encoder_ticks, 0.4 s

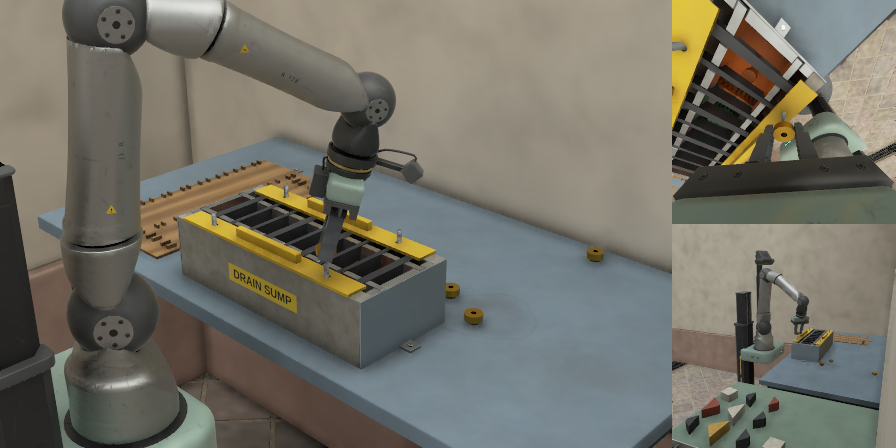R joints 32 0 12 121 6 74 -158, 342 -86 156, -19 18 -97, -70 -71 0, 29. Torso joints 396. Base. Camera -528 -1011 777, 63 65 -42, 72 -70 -2
2417,2045,2188,3420,2121,2886,251,29,396,0,0,2048

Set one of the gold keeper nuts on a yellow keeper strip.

2418,2048,2185,3439,2124,2857,248,19,396,0,0,2048
